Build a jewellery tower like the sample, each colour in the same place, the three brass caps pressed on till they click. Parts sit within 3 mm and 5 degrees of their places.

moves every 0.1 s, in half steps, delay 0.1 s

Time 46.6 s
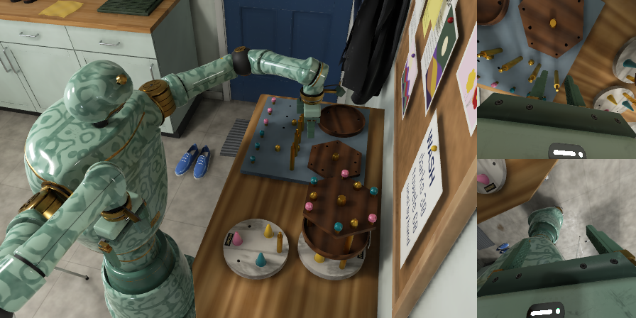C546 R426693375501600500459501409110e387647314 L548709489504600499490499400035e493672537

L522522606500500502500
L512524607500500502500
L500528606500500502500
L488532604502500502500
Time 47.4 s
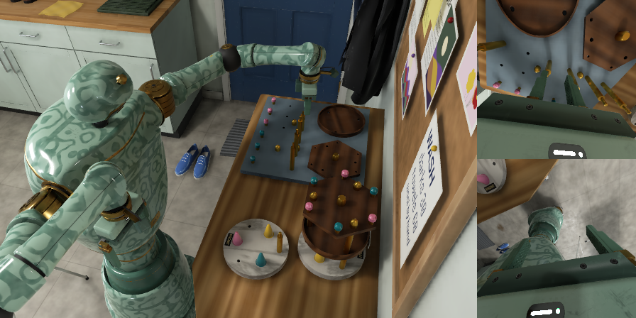C546 R426693375501600500459501409110e387647314 L548721529501600499490499401035e480677553

L493506509
hold
hold
L500510500
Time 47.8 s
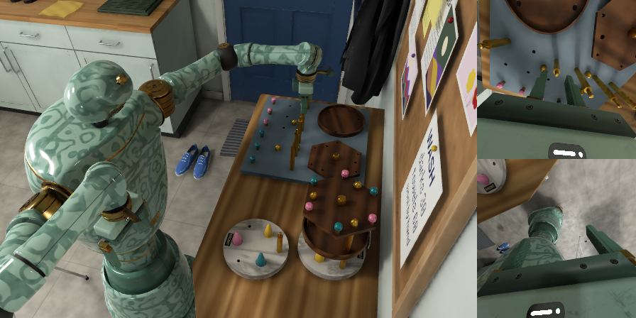C546 R426693375501600500459501409110e387647314 L547722531500600499490499401035e479678554

L500522498502500502500
L498542500
L500556500
L498552500
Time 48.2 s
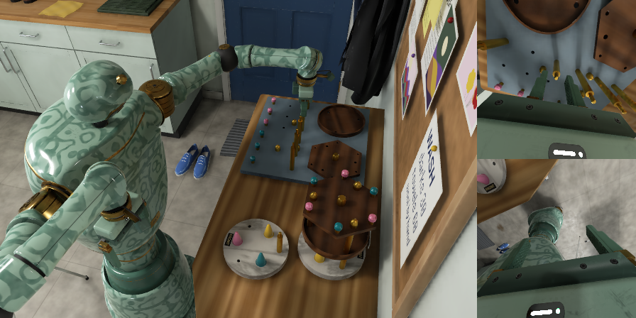C546 R426693375501600500459501409110e387647314 L547728531499600500490500401035e479680554

L498534500
L498516500
L500504500
hold
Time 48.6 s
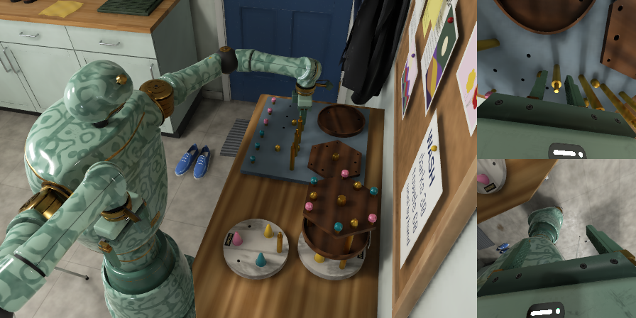C546 R426693375501600500459501409110e387647314 L547735531500600500490500401035e479681554

L500498500500500498466
hold
hold
hold
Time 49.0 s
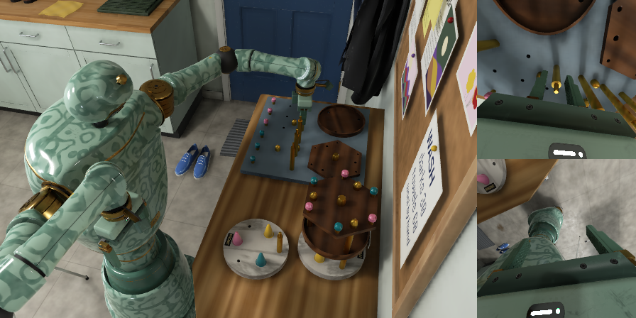C546 R426693375501600500459501409110e387647314 L547735531500600500490500401035e478681554

hold
hold
L498498500
L498486500
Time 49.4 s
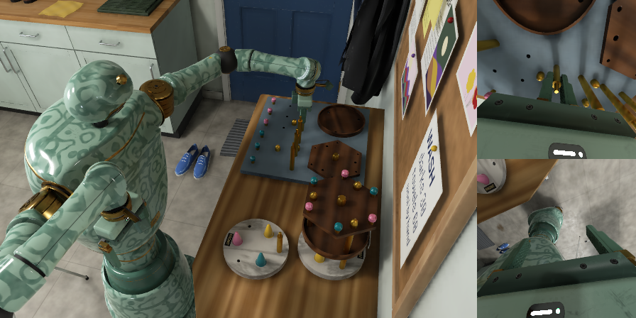C546 R426693375501600500459501409110e387647314 L547735531500600500490500401015e478681554

L498472500
L491464495500502500500
L481464488500504500500
L457462474500506500500
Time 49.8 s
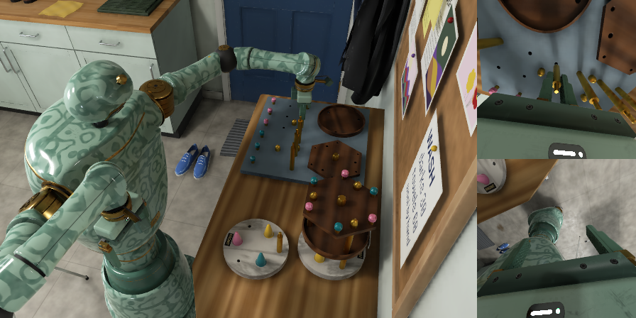C546 R426693375501600500459500409110e387647314 L545729530501600500489500401015e477679555

L434462458500508502500
L422464439500510502500
L424470425500512502500
L435482412500510502500
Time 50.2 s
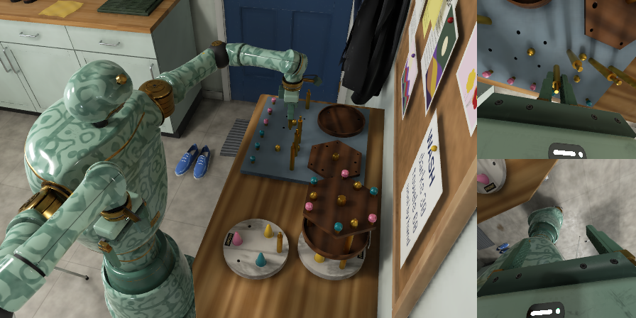C546 R426693375501600500459500409110e387647314 L533722521501600501483501401015e473678559

L448492400498510502500
L464498393498510502500
L473502390498510500500
L479506385498510500500
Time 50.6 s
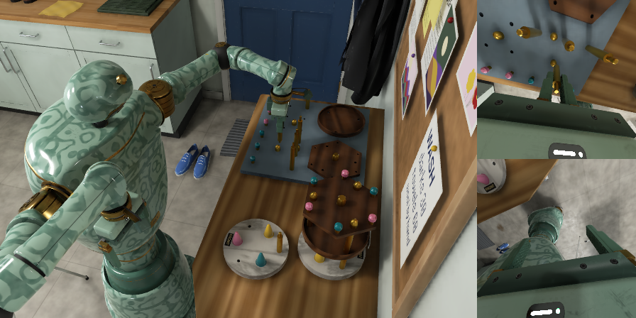C546 R426693375501600500459500409110e387647314 L522721497500600501475501403015e479678554

L481506385498512500500
L481506387498512500500
L479506387498510500500
L477506390500510500500
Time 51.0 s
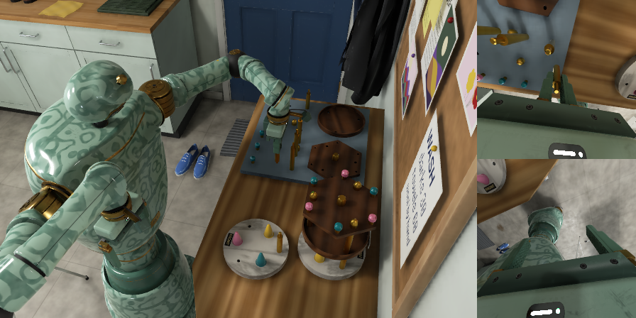C546 R426693375501600500459500409110e387647314 L518722473500600500467500406015e491678539

L475504390500510500500
L473504390498510500500
L470502392498510500500
L466502393498510500500
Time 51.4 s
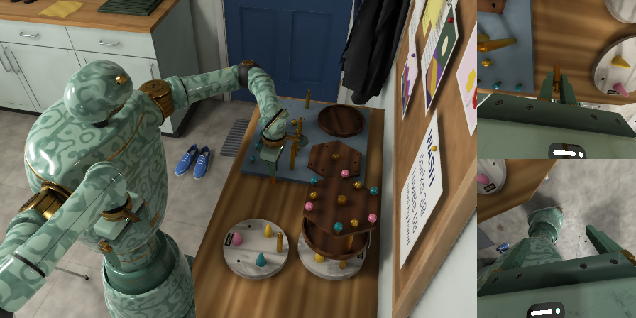C546 R426693375501600500459500409110e387647314 L513723453500600501461500408015e498678525

L464502393498510500500
L462502393498510500500
L460502395498510500500
L456504398498510500500e504504399
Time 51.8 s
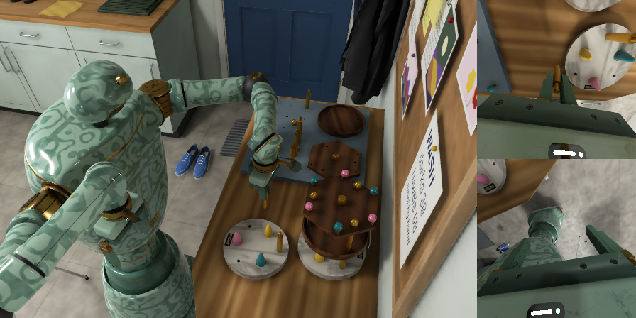C546 R426693375501600500459500409110e387647314 L505724428499600501454500411015e504676500

L454504398498510500500e498508400
L450504400498512500500e490506400
L448504400498512500500e482504399
L449508408500510498500e477506408
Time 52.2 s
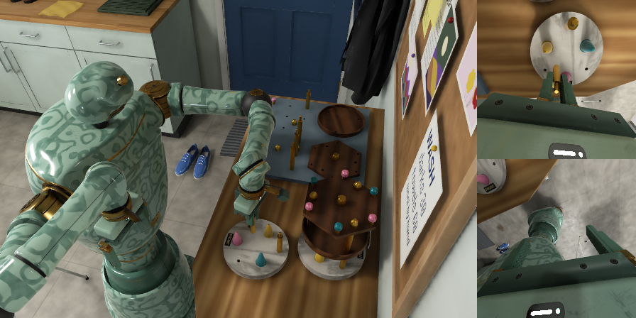C546 R426693375501600500459500409110e387647314 L494725407499600501447500415015e502677478

L452510418500510498500
L464510439498508500500
L476508462498506500500
L490506483
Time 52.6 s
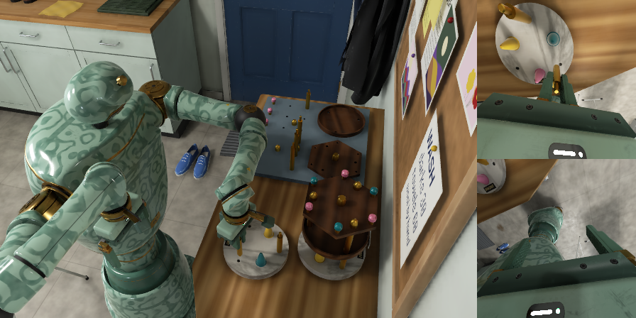C546 R426693375501600500459501409110e387647314 L486728393500600501442501419015e497679464

hold
hold
hold
L498506502
L498512502498500500500
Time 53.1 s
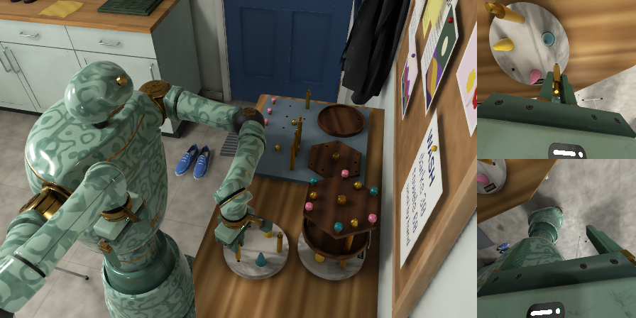C546 R426693375501600500459501409110e387647314 L486728392500600500442500419015e497679463

L500516502
L500516502
L500516500
L500514500
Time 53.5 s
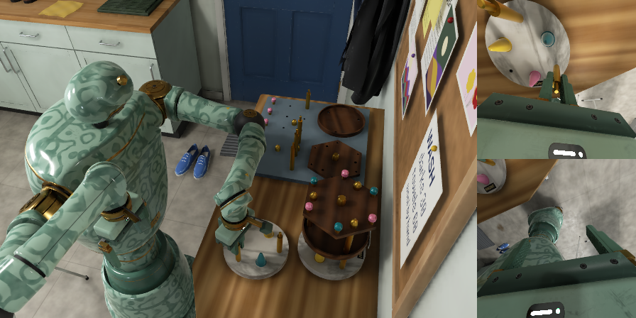C546 R426693375501600500459501409110e387647314 L486732393500600499442499419015e497682464

L498510500
hold
hold
L498502500500500500520
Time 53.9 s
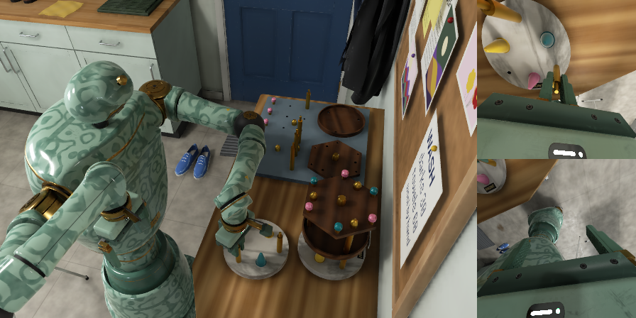C546 R426693375501600500459501409110e387647314 L486733392500600499442500419015e497683464

hold
hold
hold
L500484502500498500500
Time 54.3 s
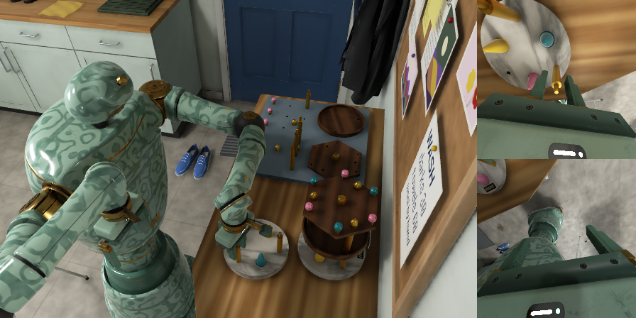C546 R426693375501600500459501409110e387647314 L486734392500600499442500419035e497683464

L500462502500496500500
L505434510500494500500
L510412525500492498500e506440520
L521408548500490498500
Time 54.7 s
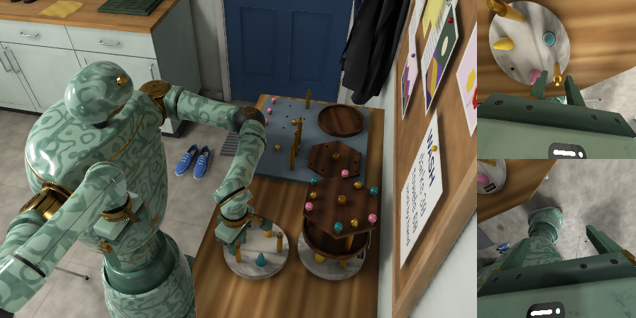C546 R426693375501600500459501409110e387647314 L487724394501600499444500417035e498674466

L533420571500488498500
L540442587500488498500
L548458598500490498500
L550470602500490498500e514488601
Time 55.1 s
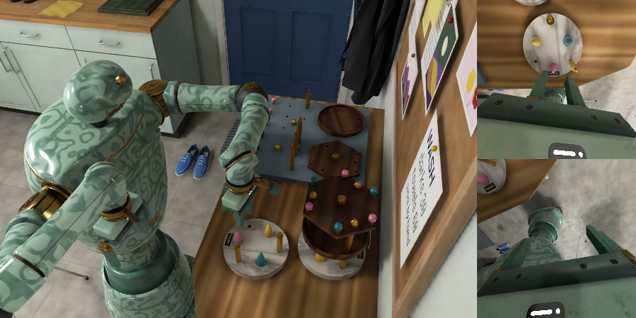C546 R426693375501600500459501409110e387647314 L494709409503600498451500413035e502664483

L552478605502488498500e508496602
L552484605502488498500e501500598
L555486607502488498500
L552490605502488498500
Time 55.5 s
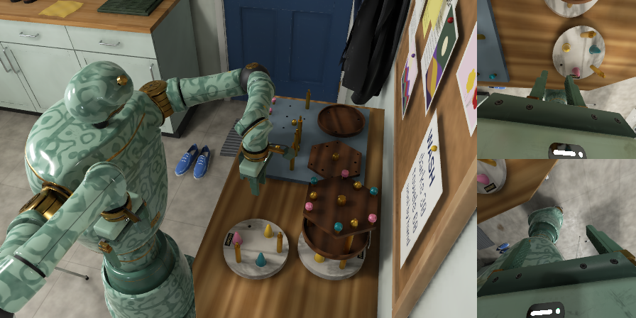C546 R426693375501600500459501409110e387648314 L505704430504600498459500409035e502664505

L552492605500488498500
L553496607500490498500
L551498608502490498500
L549502608502488498500
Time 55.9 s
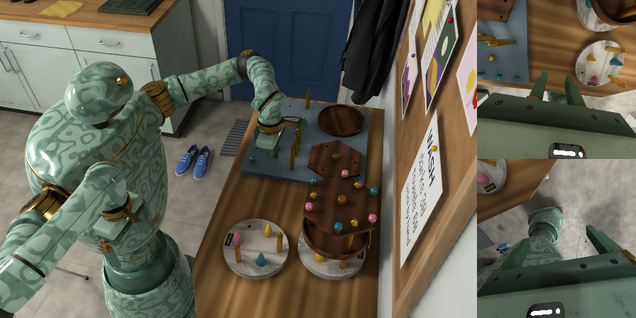C546 R426693375501600500459501409110e387648314 L516703452506600498466500406035e498665524

L548504606502488498500e469524573
L547508608502488498500
L545510608502488498500
L545512608500488498500
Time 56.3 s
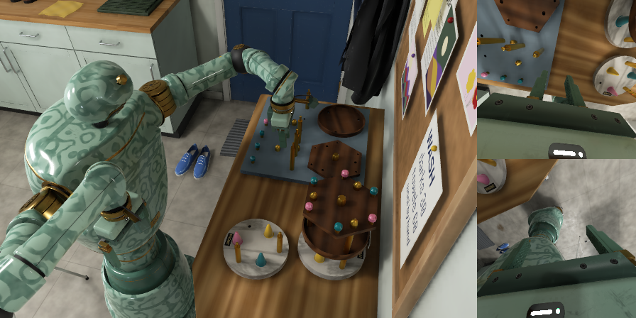C546 R426693375501600500459501409110e387647314 L526704475507600499474501403035e491670539

L543514608500490498500
L541516609500490498500
L539518609502488496500
L538518607502488496500
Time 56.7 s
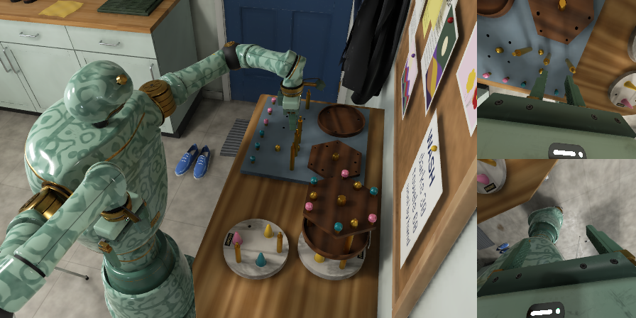C546 R426693375501600500459501409110e387647314 L535707497508600498482500402035e482674550

L536518607500488498500
L534520607500488498500
L535520609500488498500
L535520609502490496500
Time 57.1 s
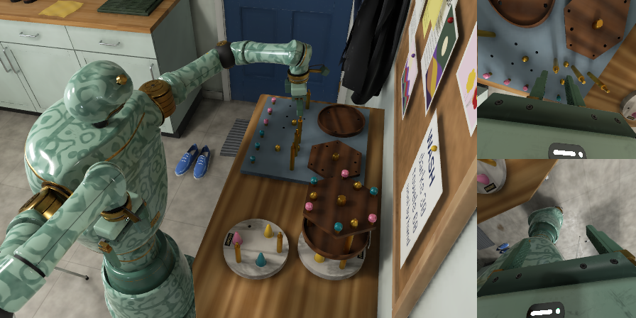C546 R426693375501600500459501409110e387647314 L543712520510599499490500400035e477676556

L535522609502490496500
L534522607500488496500
L533522609500488498500
L530522606500488498500
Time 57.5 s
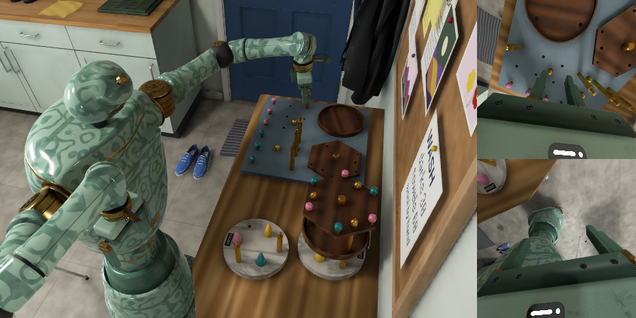C546 R426693375501600500459501409110e387647314 L551716543512599499498499400035e475677557

L530522600502488496500
L526520580502490496500
L517516557502492498500
L511510531
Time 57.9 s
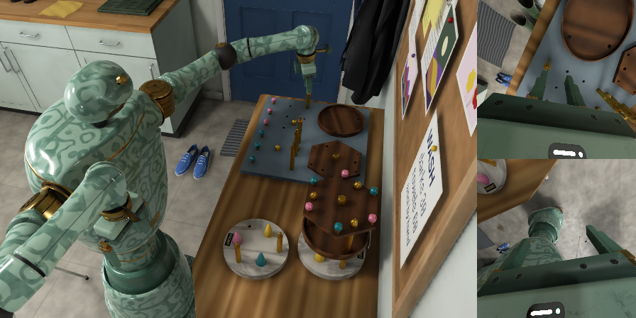C546 R426693375501600500459501409110e387647314 L556721563513599500506499400035e478678554

hold
L502500500500500498500
hold
hold
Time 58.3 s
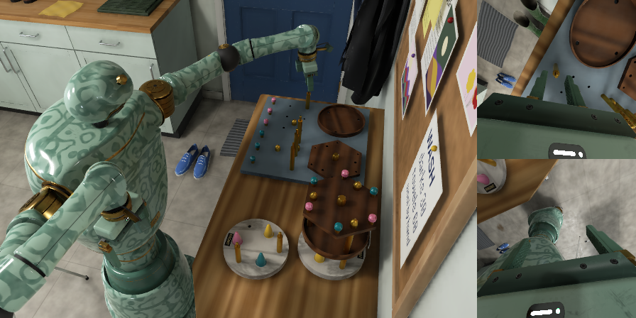C546 R426693375501600500459501409110e387647314 L557722565514599500507499400035e479678553

L500508500
L500522500500498498500
L500540500
L500554500
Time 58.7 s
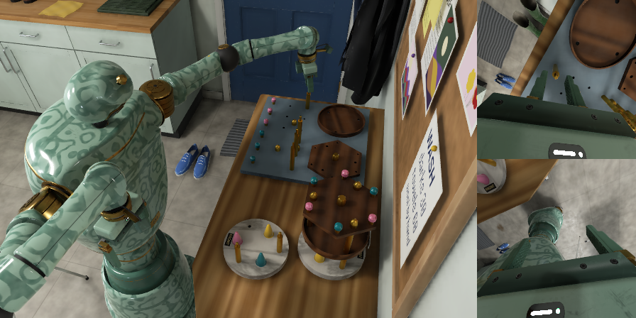C546 R426693375501600500459501409110e387647314 L558725565515599501508499400035e478680554

L500548498
L500534498
L500516500
hold
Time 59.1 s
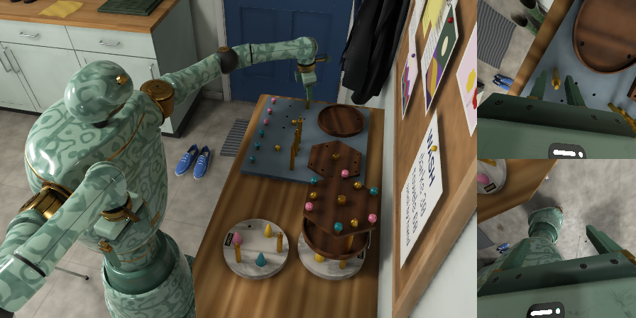C546 R426693375501600500459501409110e387647314 L558734565515599501508499400035e478681554

hold
L498498500500500500466
hold
hold
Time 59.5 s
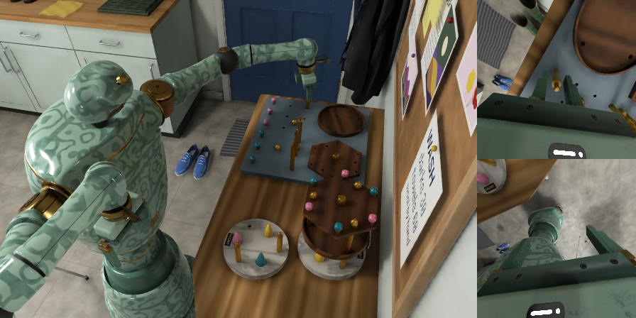C546 R426693375501600500459501409110e387647314 L558734565515599501508499400015e478682554

hold
L500498498
L500486498
L498472498
L493466493500502500500
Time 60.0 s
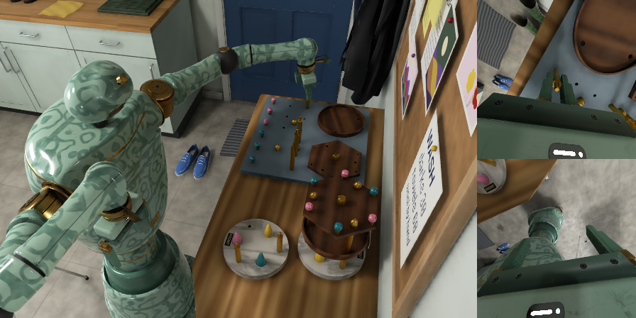C546 R426693375501600500459500409110e387647314 L558733565515599501508500400015e478681555

L490466481500506500500
L475468454500508500500
L461468429500510500500
L451470412500510500500
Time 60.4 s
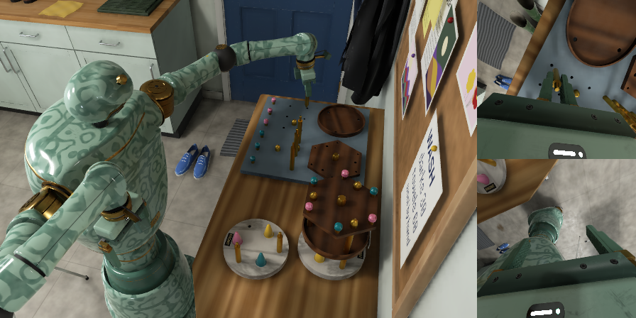C546 R426693375501600500459500409110e387647314 L554726558515599500504500400015e473679559

L449472406500510502500
L448474402500510502500
L450478400498510502500
L450484398498510502500
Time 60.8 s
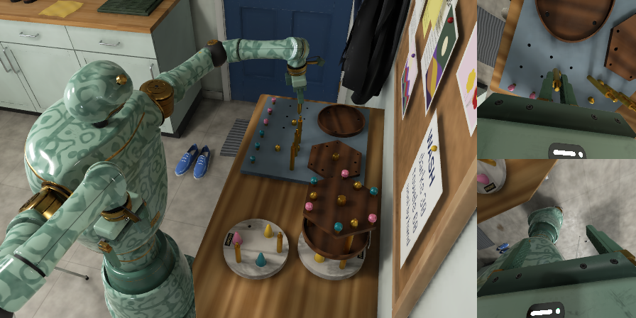C546 R426693375501600500459500409110e387647314 L544721539515599500497501400015e468678562

L452490396498510500500
L457498392498512500500
L459504389498512502500
L463508391500510502500e534502479
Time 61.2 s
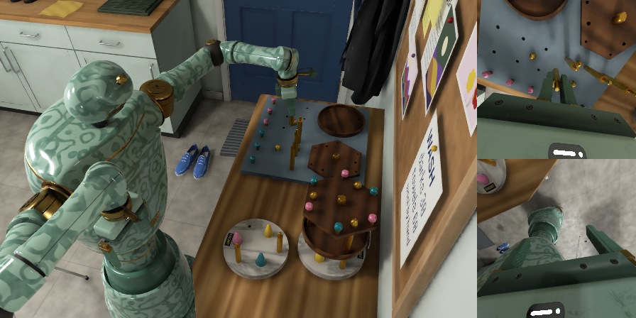C546 R426693375501600500459500409110e387647314 L534719517515599499489500401015e470678560

L463510391500510500500e539502470
L463510391498510500500e543500466
L461510391498512502500
L462508393498512500500
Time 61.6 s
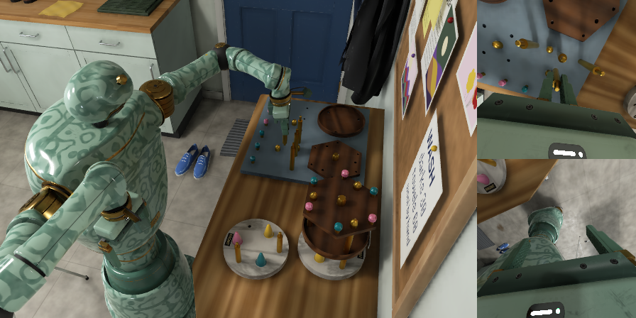C546 R426693375501600500459500409110e387647314 L526721494514599498482500402015e479679553

L462508393498510500500
L460508393498510500500
L458508394500510500500
L456506394500510500500
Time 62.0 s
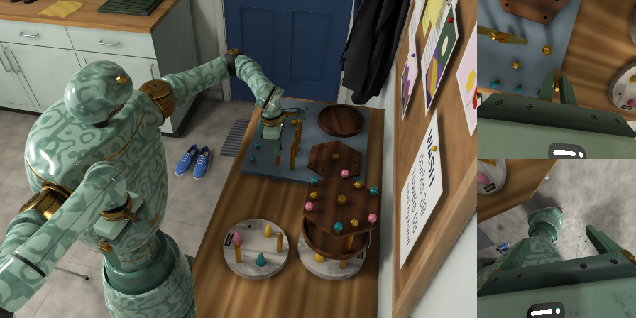C546 R426693375501600500459500409110e387647314 L518723472514599497474500403015e490679540

L456506394498510500500
L456506396498512502500
L456504398498512500500
L454504396500510500500
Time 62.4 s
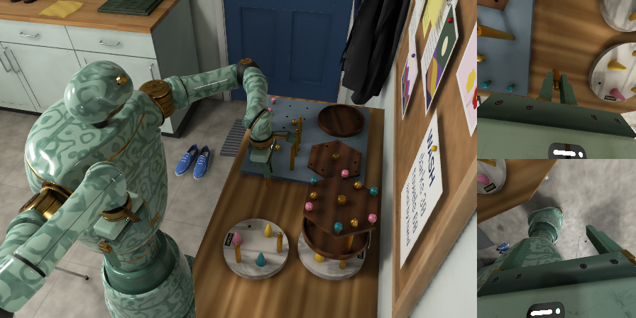C546 R426693375501600500459500409110e387647314 L510725452513599496468500405015e498679526

L452506398500510500500
L452506402498510500500
L457506412498510500500e510508413
L468506435498508500500
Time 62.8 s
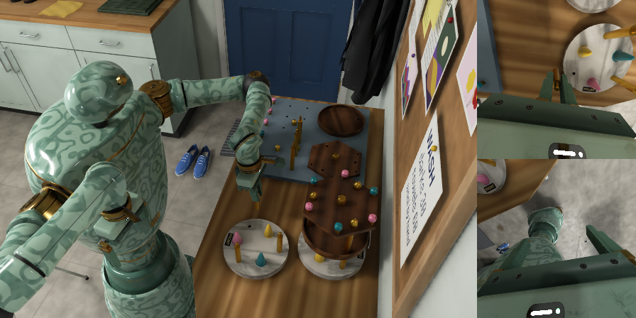C546 R426693375501600500459500409110e387647314 L499726429513599495460501408015e504678500

L480506460498506500500
L490504481
hold
hold
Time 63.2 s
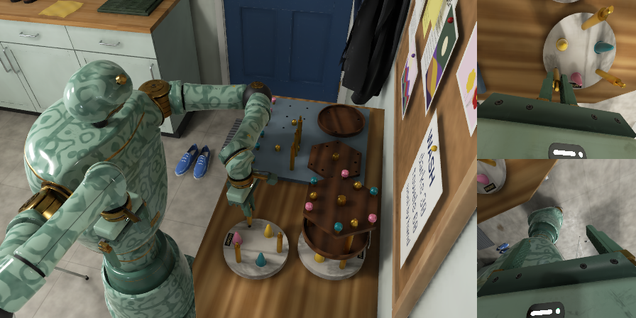C546 R426693375501600500459500409110e387647314 L495728421513599494457500410015e504679495

hold
L498506502
L498514504
L500518504
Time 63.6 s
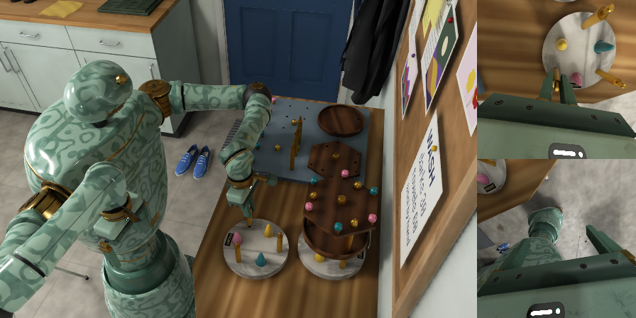C546 R426693375501600500459501409110e387647314 L495729421513599494457500410015e504680495

L500516502
L498516500
L498516502
L500508502
